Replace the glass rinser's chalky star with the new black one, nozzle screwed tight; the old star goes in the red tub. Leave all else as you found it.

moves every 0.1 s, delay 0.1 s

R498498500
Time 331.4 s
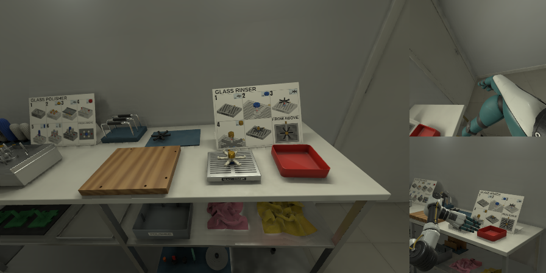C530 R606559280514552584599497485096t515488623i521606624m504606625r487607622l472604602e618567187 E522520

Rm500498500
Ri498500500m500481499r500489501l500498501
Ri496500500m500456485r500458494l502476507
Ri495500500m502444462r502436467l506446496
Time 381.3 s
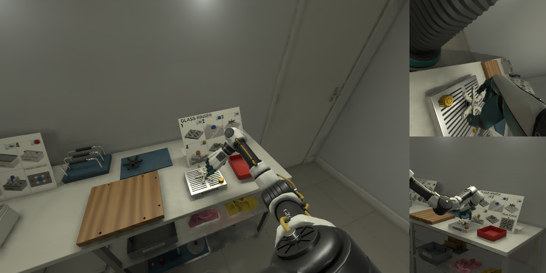C536 R505655383467591526434498425034t515513624i515581626m507544574r490540565l478540559e556612315 E464536

R482499503506498504500r500500501
R490499501504499502500l501499501
R495499500
R498498499501500501500
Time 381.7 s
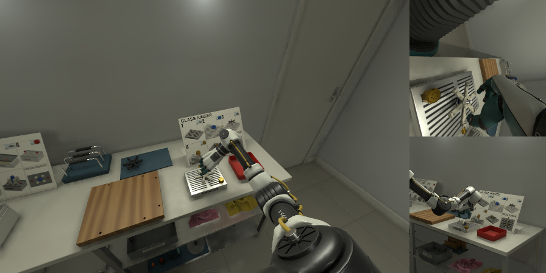C536 R500655385464588531435500424034t515513624i515581626m507544574r490540566l479539559e553614315 E464536

R498498499
hold
hold
hold
R500509498
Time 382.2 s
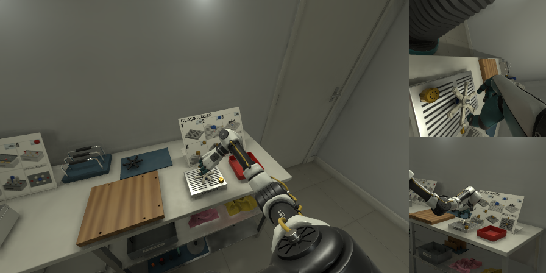C536 R499655385463587531435500424034t515513624i515581626m507544574r490540566l479539560e553614315 E464536

R499520498
R499525497500499500500
R499520498
R500511499
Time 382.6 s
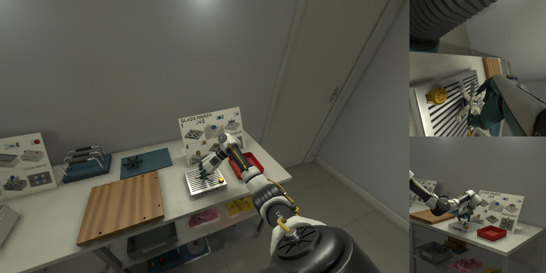C536 R499663384463587531436500423034t515513624i515581626m507544574r490540566l479539560e551615314 E464536

hold
hold
hold
hold
hold
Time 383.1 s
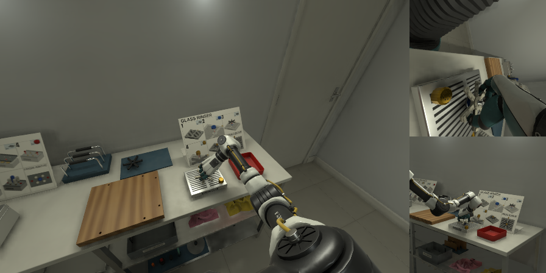C536 R499665384463587531436500423034t515513624i515581626m507544574r490540566l479539560e549616314 E464536

R500497499
hold
hold
R500498498
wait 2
Rt500512500i500488500
hold
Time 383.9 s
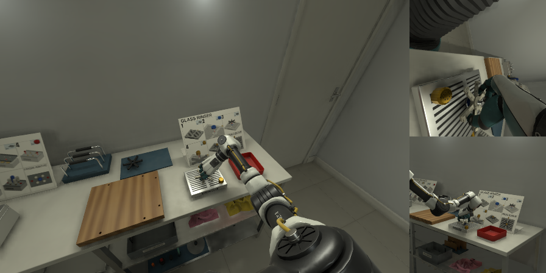C536 R499664384463587531436500423034t515513624i515581626m507544574r490540566l479539560e550616314 E464536

Rt500511500i500492500
Rt500505499i501493499r500500499l500500499
Rt501514497i502484496m500500497r500500497l500500498
Rt502523493i503475492l501500497
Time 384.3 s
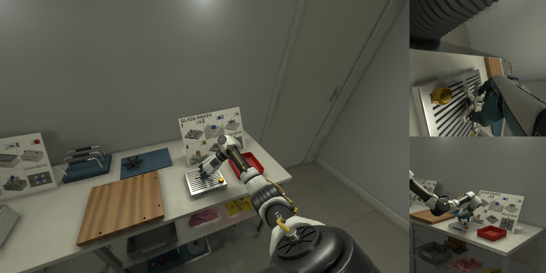C536 R499664384463587531436500423022t515521625i515573626m507544574r490540566l479539559e550616314 E464536

R499494499t502523493i503476492m500500497r500500497
R500486498t503525492i504475492m500500497r500500497l501501497
R502476499501501500500i504475492m500500497r500500497
R506469500500503500500t502525493m500500497r500500497l500500498
